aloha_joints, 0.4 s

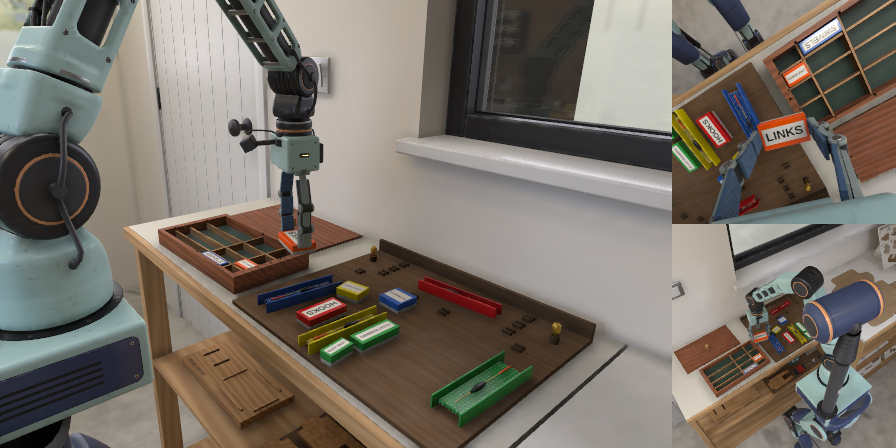R joints -16 24 0 111 0 45 31, 462 125 109, -1 -1 -100, 25 97 -1, 78. Torso joints 343. Base. Camera -46 -588 433, 61 72 -34, 76 -65 1
[-0.281, 0.426, 0.004, 1.930, -0.008, 0.793, 0.547, 0.56, 0.343, 0.000, 0.000, 0.000]

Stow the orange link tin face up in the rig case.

[-0.399, 0.522, 0.079, 1.773, -0.055, 0.855, 0.517, 0.49, 0.343, 0.000, 0.000, 0.000]
